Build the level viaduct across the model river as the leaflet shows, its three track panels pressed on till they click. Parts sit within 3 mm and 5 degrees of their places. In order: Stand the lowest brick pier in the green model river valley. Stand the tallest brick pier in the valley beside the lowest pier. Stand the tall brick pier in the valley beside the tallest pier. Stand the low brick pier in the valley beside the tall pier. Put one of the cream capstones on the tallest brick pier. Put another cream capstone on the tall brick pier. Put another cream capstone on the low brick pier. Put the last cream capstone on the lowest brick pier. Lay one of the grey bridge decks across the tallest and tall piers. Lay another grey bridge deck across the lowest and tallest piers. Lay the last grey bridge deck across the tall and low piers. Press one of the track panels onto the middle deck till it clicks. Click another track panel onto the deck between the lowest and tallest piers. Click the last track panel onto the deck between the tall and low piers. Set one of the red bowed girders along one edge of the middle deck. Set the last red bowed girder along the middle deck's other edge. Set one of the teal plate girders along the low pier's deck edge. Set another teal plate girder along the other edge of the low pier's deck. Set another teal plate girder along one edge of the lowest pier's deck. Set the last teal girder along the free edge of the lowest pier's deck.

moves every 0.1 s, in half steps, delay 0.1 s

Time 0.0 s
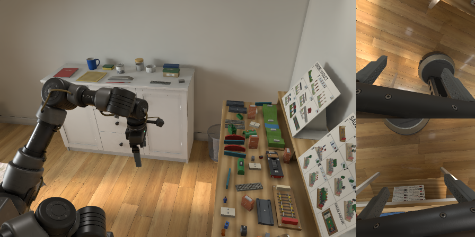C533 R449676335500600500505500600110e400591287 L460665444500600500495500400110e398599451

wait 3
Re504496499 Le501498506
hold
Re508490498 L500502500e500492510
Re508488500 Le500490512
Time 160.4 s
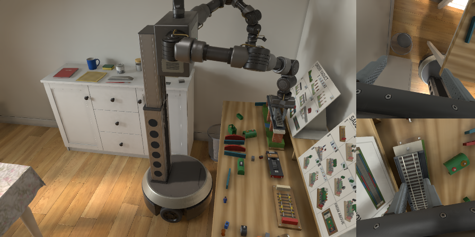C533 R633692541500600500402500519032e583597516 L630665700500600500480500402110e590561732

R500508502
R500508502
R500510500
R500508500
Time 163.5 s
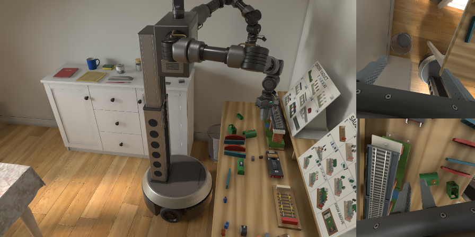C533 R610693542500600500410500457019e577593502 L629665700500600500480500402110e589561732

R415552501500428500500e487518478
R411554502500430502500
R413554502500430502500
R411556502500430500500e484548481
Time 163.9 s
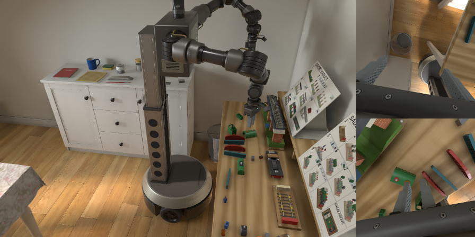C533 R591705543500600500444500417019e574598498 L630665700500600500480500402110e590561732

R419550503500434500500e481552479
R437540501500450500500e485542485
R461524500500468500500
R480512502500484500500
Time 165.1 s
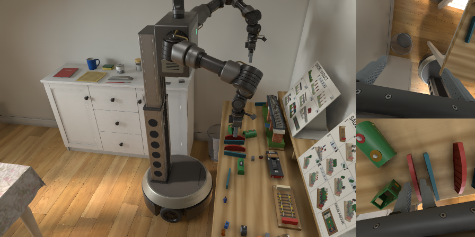C533 R577719543500600501480500402019e570610495 L630665700500600500480500402110e589561732

R500522500e494522499
R500512500e494518499
hold
R500500500
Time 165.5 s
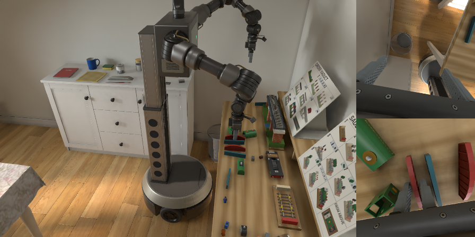C533 R577723543500600500481500402019e569615495 L630665700500600500480500402110e589561732

R500500500500500500481
hold
hold
hold
hold
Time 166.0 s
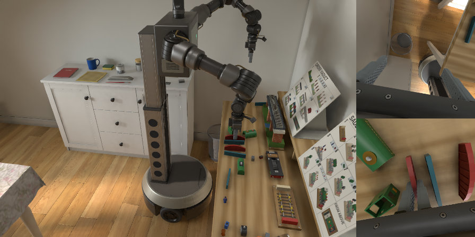C533 R577723543500600500481500402007e569615495 L630665700500600500480500402110e589561732

hold
R500482500
R500462502
R509436506
R520418510500504500500
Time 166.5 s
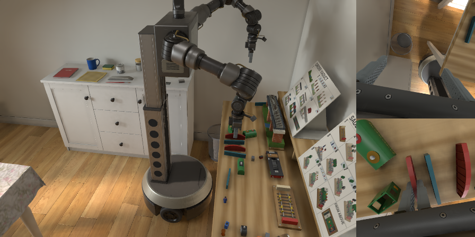C533 R578718544500600500481500402007e570610495 L630665700500600500480500402110e589561732

R537428519500526500500
R550450526498552500500
R569462535498566500500
R584462542500570500500e533476550
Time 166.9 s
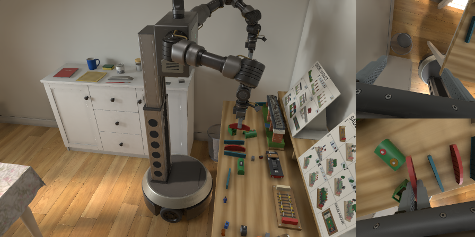C533 R584705547500600500463500407007e573603497 L629665700500600500480500402110e590561732

R589462545500570500500e531478553
R589462545500570500500e530484557
R589462545500572500500e529484561
R587464545500572498500
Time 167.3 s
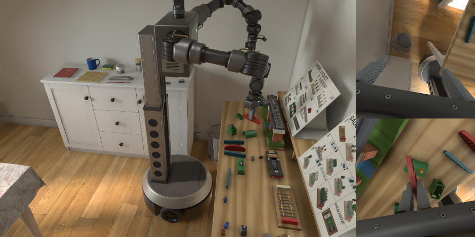C533 R603697556500600500421500438007e580599508 L630665700500600500480500402110e590561732

R587464547500572498500
R587464545500570500500e527476582
R582466542500568500500e524474585
R573470536500564498500e518484576
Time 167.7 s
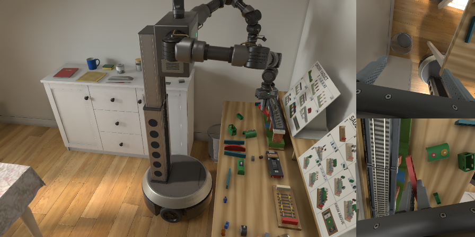C533 R621690566499600500401499487007e586596524 L630665700500600500480500402110e590561732

R548492525500542498500e512496559
R529510512500518498500e506504540
R513514505
hold
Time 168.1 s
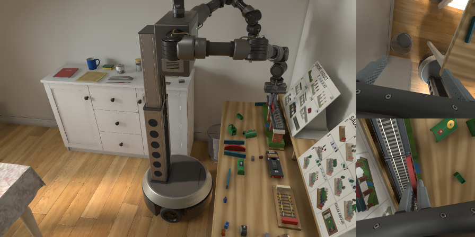C533 R633687572500600500402500519007e588594537 L630665700500600500480500402110e590561732

hold
R498500498500500500500
R498500500
R498506502
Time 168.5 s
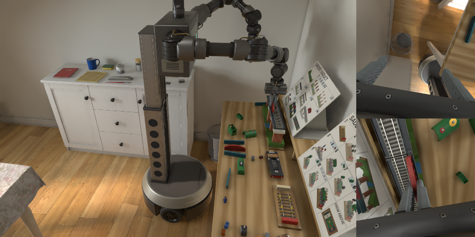C533 R633688572500600500402500519007e588595538 L630665700500600500480500402110e590561732

R501510504
R500518502
R498522500
R498516500
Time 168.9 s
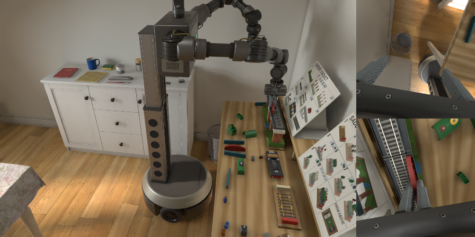C533 R633691572500600500402500519007e588596539 L630665700500600500480500402110e590561732

R500508500
hold
hold
hold
R500502500500502500511
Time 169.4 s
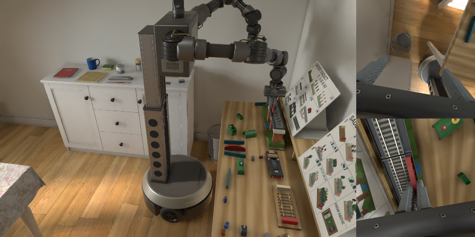C533 R633692573500600500402500519007e588598539 L629665700500600500480500402110e590561732

hold
hold
hold
hold
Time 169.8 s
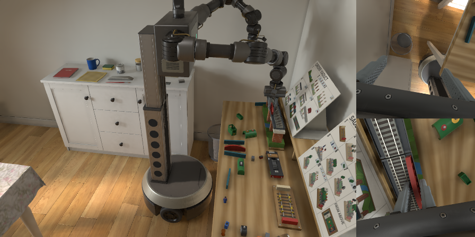C533 R633693573500600500402500520018e588598539 L630665700500600500480500402110e590561732

hold
R500482498
R498466492500496500500
R496454472500486500500
R491454447500472500500
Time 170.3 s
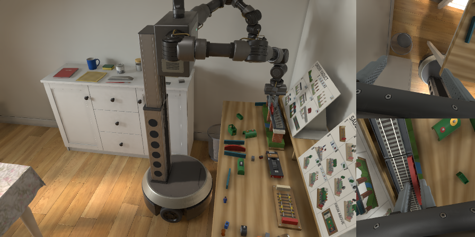C533 R633688571500600500402500518018e588596538 L630665700500600500480500402110e590561732

R485474419500456500500
R476502403500444500500
R457526411500444502500e477486417
R438540427500448502500
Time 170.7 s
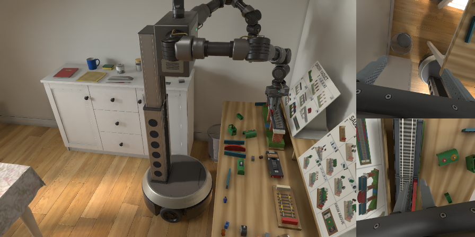C533 R629685554501600500401501484018e585589523 L630665700500600500480500402110e590561732

R425544444500448500500
R419544454500450500500
R415544454500450500500
R413544453500448500500e463522432
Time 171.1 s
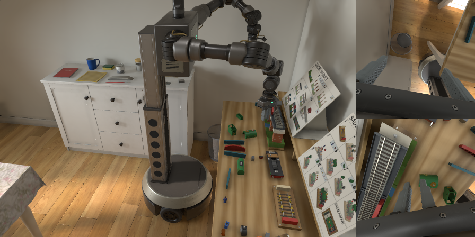C533 R611695541500600500417500444018e578590504 L630665700500600500480500402110e590561732

R410544451500446500500e457532429
R410542451500448502500e450540429
R410542449500448502500e447544433
R410542451500448500500e444536436
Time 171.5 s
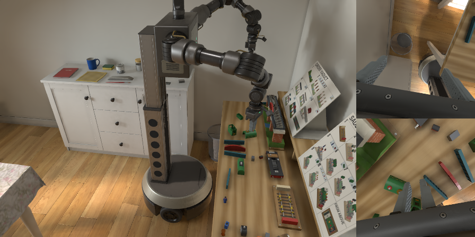C533 R594703532500600500441500420018e570596492 L630665700500600500480500402110e589561732

R413542453500448500500e438540437
R420540457500452500500e442536447
R440530468500464500500e455524462
R459520478500476500500e470512476
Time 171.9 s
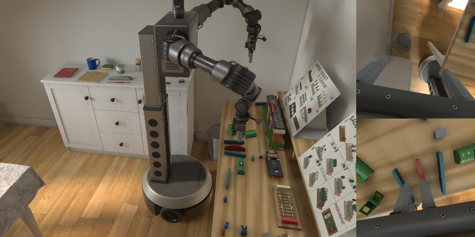C533 R577712522500600500473500404018e558604479 L629665700500600500480500402110e590561732

R480508490500488500500
R493502497
hold
hold
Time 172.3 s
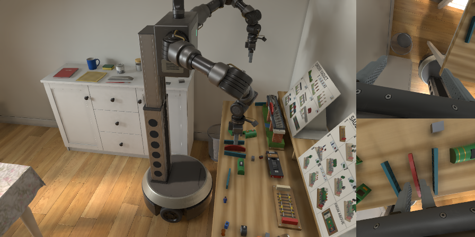C533 R573714520500600500481500402018e554605476 L630665700500600500480500402110e589561732

R500510500
R500522500
R500534500e495534503
R500540500e490542502
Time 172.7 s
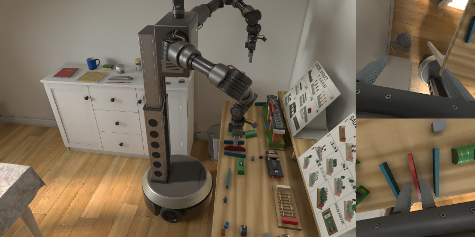C533 R573717520500600500481500402018e554607477 L629665700500600500480500402110e589561732

R498534498e493534504
R500522498500500500500e496520503
R500512500
hold
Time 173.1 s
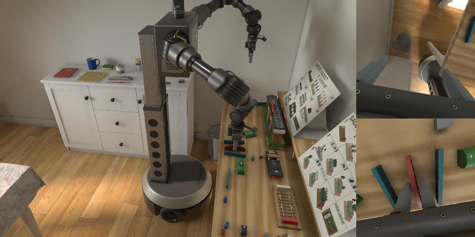C533 R573723520500600500481500402018e553614477 L630665700500600500480500402110e589561732

hold
R500500500500500500482
hold
hold
hold
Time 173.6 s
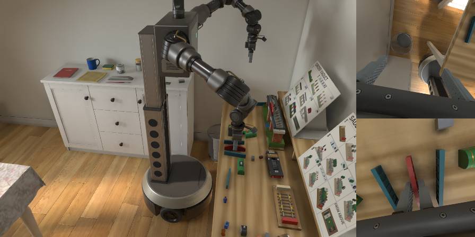C533 R573723520500600500481500402008e553614477 L630665700500600500480500402110e589561732

hold
hold
R500482500
R500462500
R509434506
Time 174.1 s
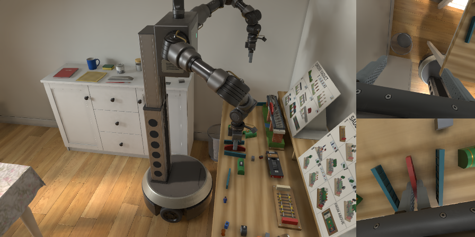C533 R573722520500600500481500402007e553614477 L630665700500600500480500402110e589561732

R522418516500504500500
R541422530500522500500
R558440541500544500500
R572454550498554502500e560468551
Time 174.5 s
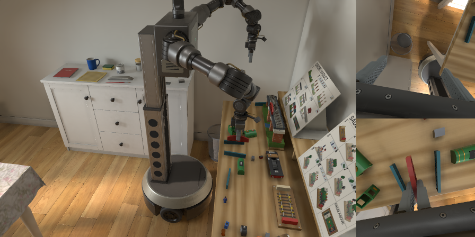C533 R577707524501600500474501403007e555604477 L629665700500600500480500402110e589561732

R583456556500554502500
R586456558500552500500
R586456560500554500500
R584458558500554500500
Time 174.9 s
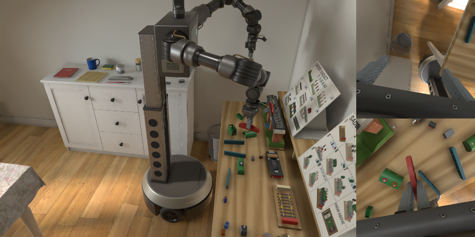C533 R596696537500600500435500424007e570598492 L630665700500600500480500402110e590561732

R584458558500552498500
R584458558500552498500e547470578 Le500500500
R586458560500554500500e547462586
R584460558500556500500e541462589
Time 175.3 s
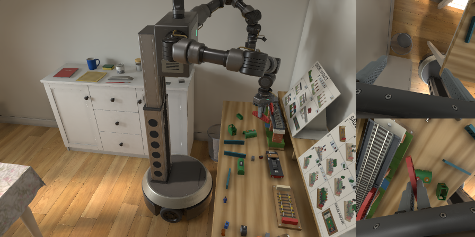C533 R612688547500600500413500451007e578594504 L630665700500600500480500402110e590561732

R581466557498558498500e536474595
R586474558500554498500e532488604
R586488558500548498500
R581508555500546498500
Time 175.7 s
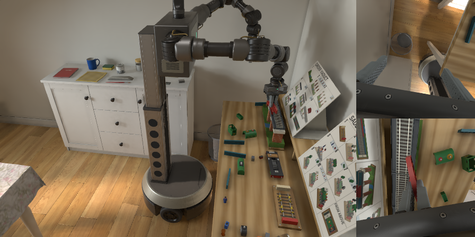C533 R630681560500600500400500490007e586589525 L629665700500600500480500402110e590561732

R567528547500542500500
R543536528500526498500
R519536512
R504524499
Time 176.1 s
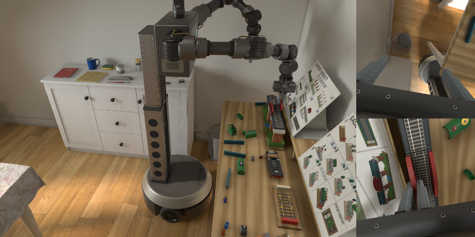C533 R644685570500600500402499519007e589597550 L630666700500600500480500402110e590561732

R499510496500500500500
hold
hold
R498504502
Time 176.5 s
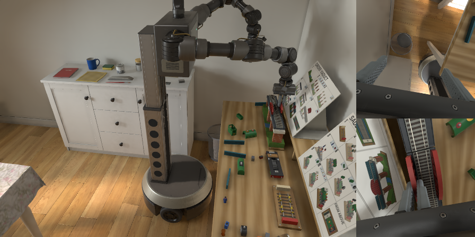C533 R645688570500600500402500519007e589600552 L629665700500600500480500402110e590561732

R498510500
R498518498
R500522498
R500518500
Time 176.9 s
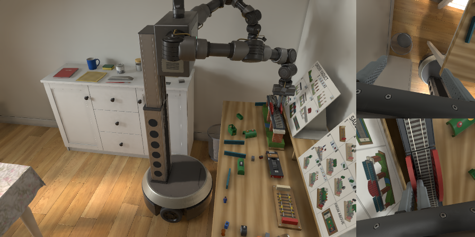C533 R644690570500600500402500519007e589601553 L630665700500600500480500402110e590561732

R500508500
R500502500
hold
hold
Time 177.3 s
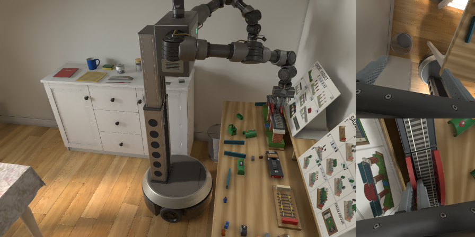C533 R644692570500600500402500519007e588603554 L629665700500600500480500402110e590561732

R500502500500500500511
hold
hold
hold
hold
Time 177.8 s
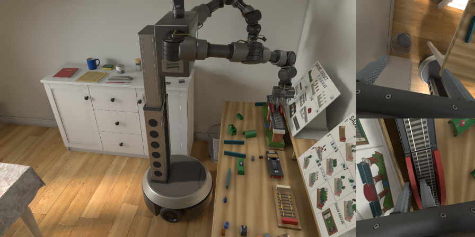C533 R644693570500600500402500519018e588603554 L630665700500600500480500402110e590561732

hold
hold
R500482498
R496466493500498500500
R492454469500488500500
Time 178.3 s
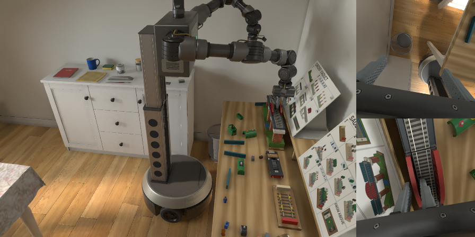C533 R644689570500600500402500519018e589600551 L630665700500600500480500402110e590561732

R483452440500476500500e498444411
R474472415500464500500e494450393
R461498402500456502500
R446516405500452502500
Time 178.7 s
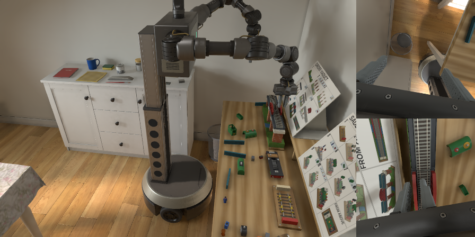C533 R640683557501600500400501499018e588592536 L630665700500600500480500402110e589561732

R434522418500452500500
R421526433500456500500
R410530441500458502500
R407534448500456502500
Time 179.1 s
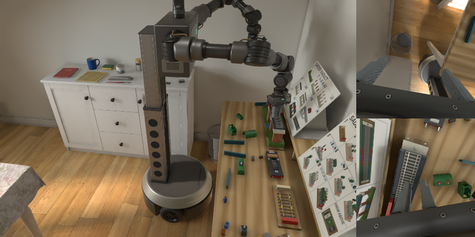C533 R626688540500600500406500465018e582589512 L630665700500600500480500402110e590561732

R408538450500456500500
R410540449502458500500
R410544449500458502500e450524429 Le500500500
R412544449500458502500e447530433
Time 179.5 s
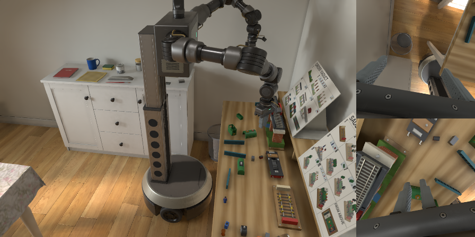C533 R606696529501600500422500437018e572591495 L630665700500600500480500402110e589561732

R412544451500458500500e444538436
R410544451500458500500e435538434
R412544451500460500500
R414544450500460500500e431536445
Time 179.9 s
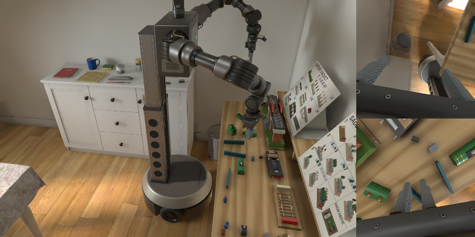C533 R587706518500600500445500416018e560598481 L630665700500600500480500402110e590561732

R419540454500462500500e431536451
R437530464500470502500e446526464
R460520476500482500500e465514479
R481510490500492500500
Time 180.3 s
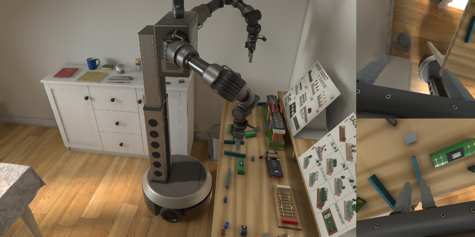C533 R572714509500600500467500406018e546605470 L629665700500600500480500402110e590561732

hold
hold
R500500500500500500500
R500502500
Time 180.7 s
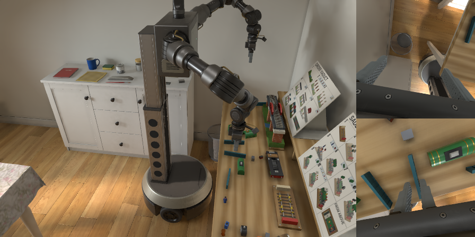C533 R571714509500600500469500405018e544605469 L630665700500600500480500402110e589561732

R498510500
R498518500
R498530500
R498536500
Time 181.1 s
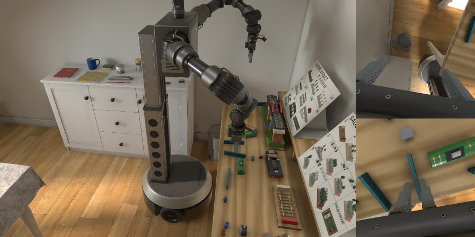C533 R571717509500600500469500405018e545607470 L630665700500600500480500402110e589561732

R498532500500498500500
R500522500
hold
hold
